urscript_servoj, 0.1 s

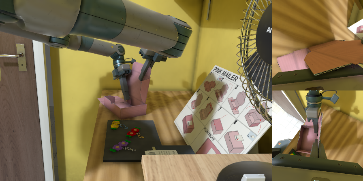R joints 78 10 -73 52 -88 77 -31, 774 16 163, 0 44 -90, 93 -32 -16, 2. L joints 74 9 -84 21 -69 81 -11, 769 106 38, -17 -47 -87, -27 -82 50, 0. Torso joints 753. Base. Camera -41 -614 416, 74 60 -30, 64 -77 5
servoj([1.3574, 0.1828, -1.2792, 0.9146, -1.5392, 1.3474, -0.5428]) # right
rq_move(252) # right
servoj([1.2846, 0.1485, -1.4648, 0.3723, -1.2083, 1.4141, -0.1988]) # left
rq_move(255) # left
set_torso([0.753])
set_base([0.000, 0.000, 0.0000])

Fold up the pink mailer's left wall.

servoj([1.3503, 0.1767, -1.2744, 0.9032, -1.5278, 1.3500, -0.5580]) # right
rq_move(255) # right
servoj([1.3111, 0.2495, -1.4653, 0.5580, -1.2094, 1.4075, -0.1065]) # left
set_base([0.000, 0.000, -0.0001])
